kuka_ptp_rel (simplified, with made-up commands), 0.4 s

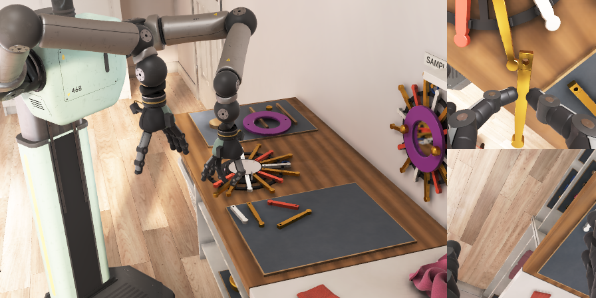R joints 126 20 -114 109 -69 28 87, 479 -75 269, 0 0 -100, 0 100 0, 126, tips 0 -75 145, 23 74 147, 0 74 147, -23 74 147. L joints 100 40 -118 111 -67 0 -15, 474 206 72, -1 -1 -100, 99 11 -1, 7, tips 0 14 144, 23 -78 145, 0 -11 146, -23 -79 144. Torso joints 703. Base. Camera 1490 -1001 939, -59 68 -43, 77 63 -4

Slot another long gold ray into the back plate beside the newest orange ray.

R: PTP_REL {A1 -0.03, A2 -0.03, A3 -0.04, A4 -0.10, A5 0.01, A6 0.02, A7 -0.07}
L: PTP_REL {A1 2.57, A2 14.80, A3 -4.23, A4 16.50, A5 -1.20, A6 -7.09, A7 -19.13}
L: GRIP(0.0)
